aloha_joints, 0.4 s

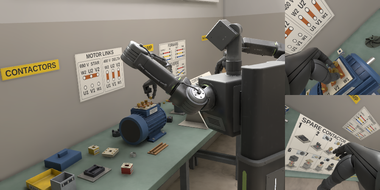R joints 170 74 -134 134 -83 81 -124, 382 -266 302, 0 0 -100, 100 0 0, 81, tips 13 -10 103, 18 89 104, 3 90 105, -11 90 102, -24 88 86. L joints 137 32 -127 115 84 -72 101, 511 142 221, 1 0 -100, -92 -40 -1, 5, tips 13 -27 105, 13 -53 105, 6 -37 55, -8 -35 49, -18 -35 44. Torso joints 640. Base. Camera -795 920 599, 85 -47 -23, -50 -86 -7
[2.384, 0.565, -2.212, 2.012, 1.459, -1.259, 1.766, 0.06, 0.013, -0.027, 0.105, 0.013, -0.053, 0.105, 0.006, -0.037, 0.055, -0.008, -0.035, 0.049, -0.018, -0.035, 0.044, 2.968, 1.287, -2.337, 2.344, -1.457, 1.413, -2.171, 1.00, 0.013, -0.010, 0.103, 0.018, 0.089, 0.104, 0.003, 0.090, 0.105, -0.011, 0.090, 0.102, -0.024, 0.088, 0.086, 0.640, 0.000, 0.000, 0.000]

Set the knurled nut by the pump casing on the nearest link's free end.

[2.383, 0.568, -2.214, 2.013, 1.456, -1.258, 1.765, 0.00, 0.014, -0.033, 0.103, 0.013, -0.047, 0.104, 0.006, -0.037, 0.055, -0.008, -0.035, 0.049, -0.018, -0.034, 0.045, 2.968, 1.287, -2.337, 2.344, -1.457, 1.413, -2.172, 1.00, 0.013, -0.010, 0.103, 0.018, 0.089, 0.104, 0.003, 0.090, 0.105, -0.011, 0.090, 0.102, -0.024, 0.088, 0.086, 0.640, 0.000, 0.000, 0.000]
